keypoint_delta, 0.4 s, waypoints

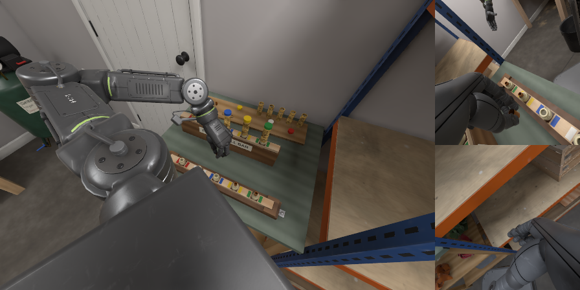R 367 489 -212, -63 48 61, 74 61 28, 81, tips 13 -10 103, 18 89 104, 3 90 105, -11 90 102, -24 88 86. L 0 437 301, -1 100 1, -72 -1 69, 4, tips 12 -31 105, 21 -47 106, 6 -48 106, -8 -36 49, -18 -35 44. Base. Head 53 53. Camera 594, 0 80 61, 100 0 0

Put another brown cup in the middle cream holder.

R500500500 L495562472506501498494501499t502491497i498507498m499504498r500500500l500500500 B500500500
